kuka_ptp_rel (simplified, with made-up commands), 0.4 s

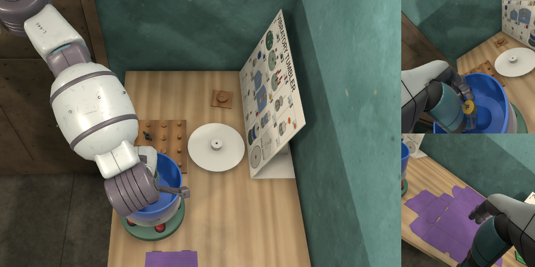R joints 54 42 -37 137 30 -104 55, 563 -149 207, 0 -1 -100, 100 0 0, 119, tips 21 -14 152, 30 130 154, 6 130 154. L joints 119 33 -115 100 79 -106 157, 695 212 177, -2 4 -100, 3 -100 -4, 26, tips 21 -33 153, 34 -79 155, 9 -79 154. Torso joints 495. Base. Camera 756 -258 1098, 7 55 -83, 100 -8 3

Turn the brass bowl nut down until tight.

R: PTP_REL {A1 -0.17, A2 0.02, A3 -0.09, A4 0.01, A5 -0.11, A6 0.08, A7 0.04}
L: PTP_REL {A1 1.37, A2 1.41, A3 -1.91, A4 4.22, A5 -5.53, A6 3.60, A7 -7.39}
L: GRIP(7.8)
L: SET_thumb({thumb_x 1.6, thumb_y -13.5, thumb_z -4.0})
L: SET_index({index_x -0.9, index_y 7.0, index_z -1.9})
L: SET_middle({middle_x -0.8, middle_y 7.4, middle_z -3.9})
SET_torso({t1 0.9})
